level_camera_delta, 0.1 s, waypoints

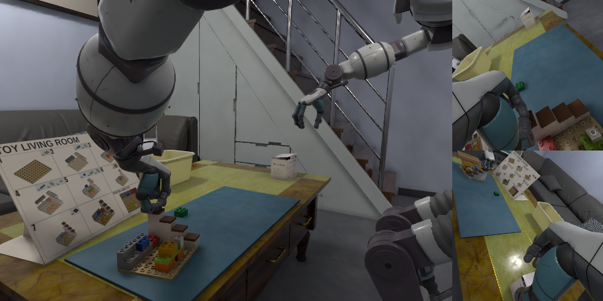R 379 93 1341, -1 100 0, -98 0 -20, 50, tips 22 23 153, 30 93 155, 6 93 154. L -178 277 716, 0 100 0, -28 0 -96, 0, tips 24 -48 129, 28 -66 130, 9 -54 83. Camera 369, 0 16 99, 100 -1 0

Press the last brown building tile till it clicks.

R499500500500500500501t500500500i500500500m500500499 L498467496500500499502t500506504i499492505m500499510
